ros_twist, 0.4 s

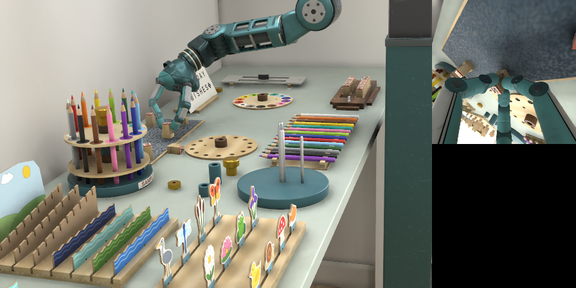R 425 129 38, 7 57 -82, -91 -30 -29, 10, tips 0 -18 152, 5 3 151, -14 8 152. Base. Camera -179 1640 515, 30 -90 -31, -95 -29 -6

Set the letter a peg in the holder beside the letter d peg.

twist: {linear: {x: 0.000, y: 0.001, z: -0.013}, angular: {x: 0.00, y: 0.00, z: 0.00}}
gripper: {position: 0.000}
thumb: {thumb_x: 0.000, thumb_y: 0.000, thumb_z: 0.000}
index: {index_x: 0.000, index_y: 0.000, index_z: 0.000}
middle: {middle_x: 0.000, middle_y: 0.000, middle_z: 0.000}
cmd_vel: {linear: {x: 0.000, y: 0.000}, angular: {z: 0.000}}
